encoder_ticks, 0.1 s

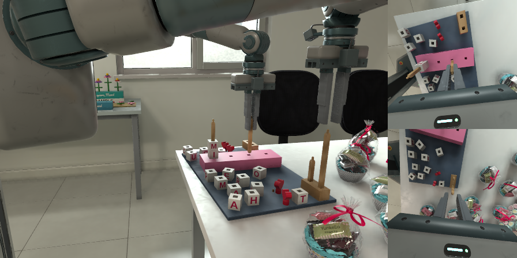R joints 103 40 -99 97 -81 88 -19, 632 -233 1005, 0 0 -100, 96 -26 0, 27. L joints 102 16 -110 90 101 -74 -39, 628 32 928, 0 0 -100, 94 -34 0, 9. Torso joints 686. Base. Camera 20 -628 1151, 49 83 -26, 86 -51 0
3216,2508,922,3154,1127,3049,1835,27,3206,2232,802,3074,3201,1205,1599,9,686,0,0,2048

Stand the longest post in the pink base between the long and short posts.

3216,2507,922,3154,1127,3049,1835,27,3203,2232,801,3076,3198,1208,1600,0,686,0,0,2048
